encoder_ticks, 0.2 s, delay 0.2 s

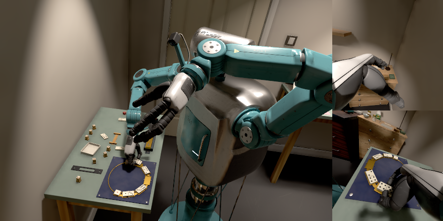R joints 50 59 -80 123 53 -43 32, 335 -142 22, -28 16 -95, 75 65 -11, 10, tips 18 29 107, 18 63 108, 6 45 64. L joints 9 146 31 116 91 -64 147, 493 276 583, 77 -25 -59, -33 -94 -3, 96, tips 15 12 123, 21 -106 124, 4 -106 125. Torso joints 319. Base. Camera 635 672 863, -40 -75 -52, -91 41 9
2619,2724,1134,3445,2657,1560,2407,10,18,29,107,18,63,108,6,45,64,2153,3713,2400,3368,3083,1316,3715,96,15,12,123,21,-106,124,4,-106,125,319,0,0,2048

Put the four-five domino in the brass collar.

2618,2709,1125,3412,2696,1567,2381,0,17,32,105,19,59,106,6,45,64,2154,3713,2400,3368,3083,1316,3715,96,15,12,123,21,-106,124,4,-106,125,319,0,0,2048
